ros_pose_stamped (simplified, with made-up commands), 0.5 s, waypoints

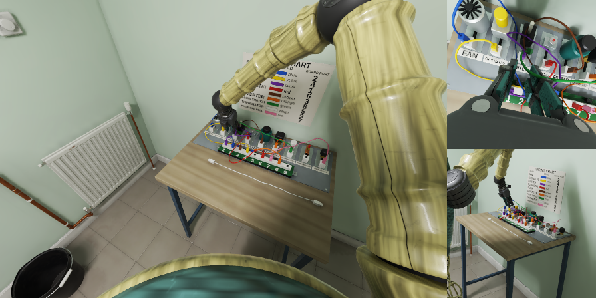R 879 -17 128, 42 -20 -88, -44 -90 -1, 26. Base. Camera 132 2 684, 72 2 -69, 3 -100 0
pose: {position: {x: 0.8785, y: -0.0171, z: 0.1275}, orientation: {x: 0.945, y: -0.219, z: 0.236, w: 0.050}}
gripper: {position: 0.0263}
base: {forward: 0.0000, left: 0.0000, turn_left: 0.000}

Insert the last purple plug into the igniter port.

pose: {position: {x: 0.8643, y: -0.0096, z: 0.1635}, orientation: {x: 0.946, y: -0.215, z: 0.236, w: 0.051}}
gripper: {position: 0.0262}
base: {forward: 0.0000, left: 0.0001, turn_left: 0.000}
